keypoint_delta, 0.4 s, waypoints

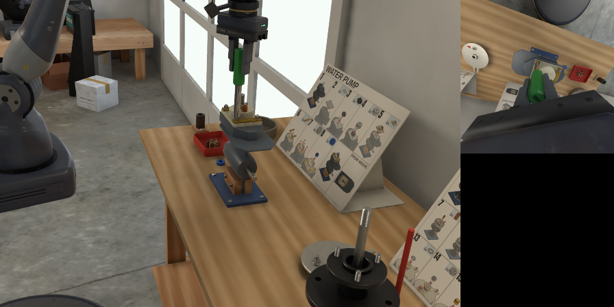R 36 348 1185, -1 100 0, -79 -1 62, 26. Base. Camera 700, 2 43 90, 100 -4 0

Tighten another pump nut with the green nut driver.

R502499500482501533515501466 B500500500
